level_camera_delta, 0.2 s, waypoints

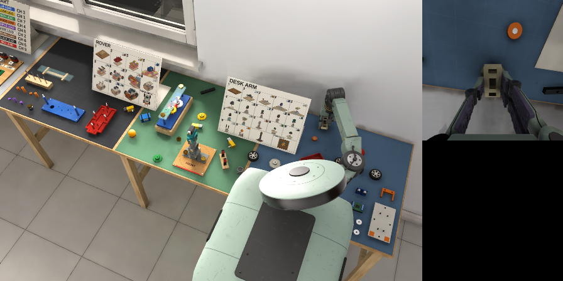R 540 1621 1244, 3 99 13, -97 0 23, 31. Base. Camera 1669, -3 82 57, 100 3 0

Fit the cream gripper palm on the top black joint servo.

R499480497500500500489 B500500500
